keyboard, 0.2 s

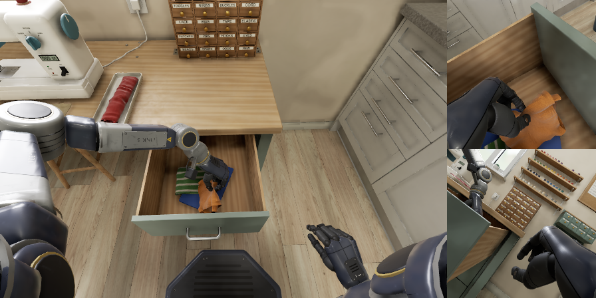R 241 575 120, -25 67 70, -22 -75 63, 6, tips 16 32 124, 16 61 125, 6 43 75, -10 40 66, -21 39 59. L -34 643 281, -18 96 -23, -98 -19 -3, 0, tips 16 -38 123, 17 -54 124, 7 -45 63, -10 -43 56, -22 -42 51. Base. Head 0 55. Camera 745, 0 82 57, 100 0 0

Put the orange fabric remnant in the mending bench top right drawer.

L> d5 f2
